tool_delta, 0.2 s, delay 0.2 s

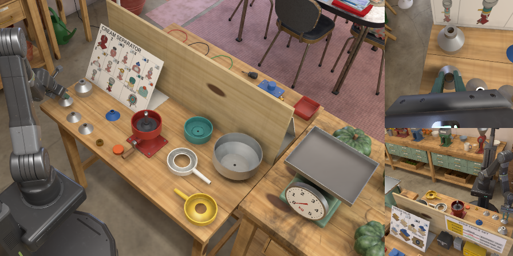R -535 1358 1321, 23 88 42, 88 0 -47, 22. Base. Camera 1423, 4 76 64, 100 -6 0

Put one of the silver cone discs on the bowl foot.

R527587454490500518491 B500500500
